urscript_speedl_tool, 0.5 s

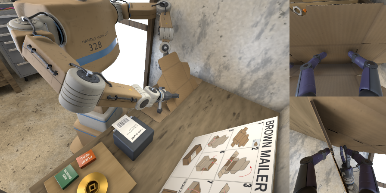R 174 470 575, 58 47 67, -82 30 49, 39, tips 0 -28 146, 0 28 147. L 228 497 709, 39 86 -33, 65 1 76, 58, tips 0 36 147, 0 -38 148. Base. Camera 1357, 4 65 76, 100 -7 0

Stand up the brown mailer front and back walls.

speedl(in_tool([-0.001, 0.001, 0.000, 0.00, 0.00, 0.00]), a=5) # right
rq_move(181) # right
set_thumb([0.000, -0.003, 0.001]) # right
set_index([0.000, 0.000, 0.000]) # right
speedl(in_tool([-0.002, 0.001, -0.005, 0.01, -0.01, 0.00]), a=5) # left
rq_move(138) # left
set_thumb([0.000, 0.004, -0.001]) # left
set_index([0.000, 0.006, -0.002]) # left
set_base([0.000, 0.000, 0.000])
